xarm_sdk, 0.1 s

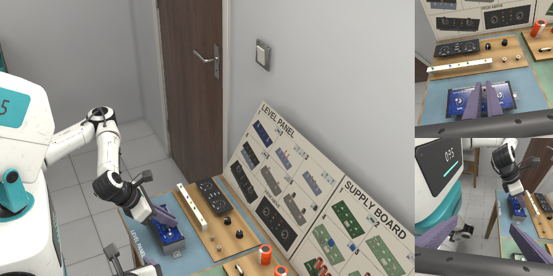R 264 -126 179, -4 79 -61, 100 5 0, 128. L 450 105 61, 63 6 -78, 9 -100 0, 11. Camera 242 -866 1056, 26 77 -58, 94 -33 -2
right.set_servo_cartesian([263.9, -126.4, 179.1, -180.0, -52.1, 92.6])
right.set_gripper_position(850)
left.set_servo_cartesian([450.3, 104.5, 61.3, 179.9, -38.9, 5.2])
left.set_gripper_position(74)

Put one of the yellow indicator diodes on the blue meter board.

left.set_servo_cartesian([450.3, 104.5, 66.8, 179.9, -38.9, 5.2])
